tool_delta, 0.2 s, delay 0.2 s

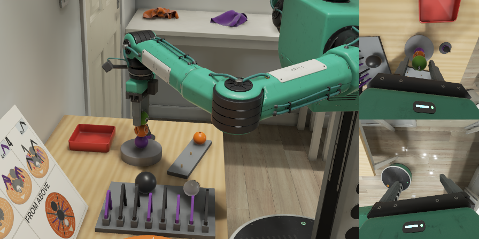R 37 339 1824, 0 100 0, -14 0 99, 110. L -86 565 1183, 0 100 0, 27 0 96, 54. Base. Camera 1493, 2 43 90, 100 -4 0

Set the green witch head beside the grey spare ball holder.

R500500500500500500500 L500500504500500500478 B500500500
